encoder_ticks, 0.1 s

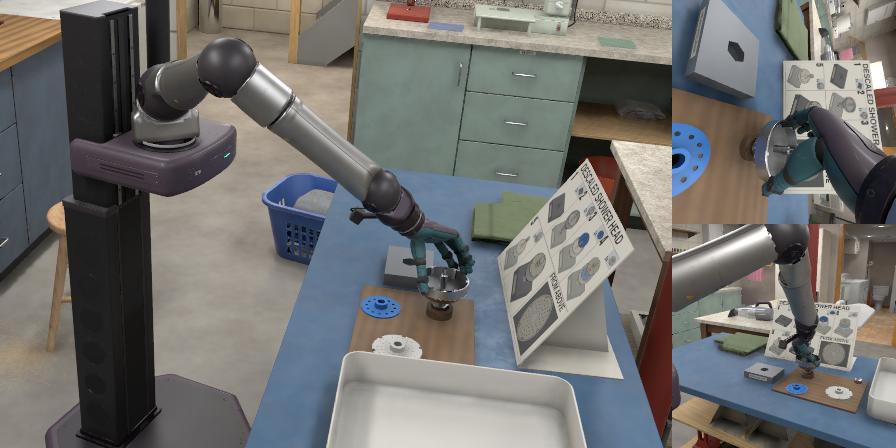R joints 38 66 46 86 -6 11 -100, 686 3 916, 46 -16 -87, 33 94 0, 96, tips 15 -11 123, 21 103 125, 4 102 125, -13 100 122, -27 96 107. Torso joints 763. Base. Camera 984 -1379 1701, -32 84 -44, 92 39 7
2478,2803,2566,3021,1979,2173,905,96,15,-11,123,21,103,125,4,102,125,-13,100,122,-27,96,107,763,0,0,2048

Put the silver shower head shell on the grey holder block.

2478,2803,2566,3021,1979,2173,905,79,16,21,126,20,87,128,4,98,125,-13,103,121,-28,102,104,763,0,0,2048
